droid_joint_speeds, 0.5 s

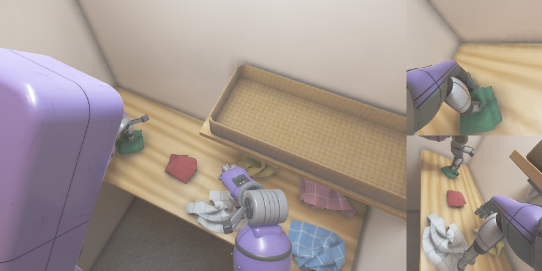R joints 23 20 -6 128 44 -97 -21, 380 -131 963, 0 0 -100, 65 76 0, 96, tips 15 -12 123, 21 106 124, 4 107 125, -13 107 122. L joints 28 20 -11 95 -4 -90 61, 469 293 830, -8 -11 -99, -61 -78 14, 20, tips 15 -28 124, 21 -64 125, 4 -64 125, -13 -64 121. Torso joints 505. Base. Camera 132 -212 1748, 42 26 -87, 44 -90 -5

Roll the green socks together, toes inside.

[0.00, 0.00, 0.00, 0.00, 0.00, 0.00, 0.00, 0.00, 0.000, 0.000, 0.000, 0.000, 0.000, 0.000, 0.000, 0.000, 0.000, 0.000, 0.000, 0.000, -0.03, 0.01, -0.04, 0.02, -0.12, 0.08, 0.06, 0.64, 0.000, 0.016, 0.000, 0.000, -0.010, 0.000, 0.000, -0.011, 0.000, 0.000, -0.010, 0.000, 0.000, 0.000, 0.000, 0.000]
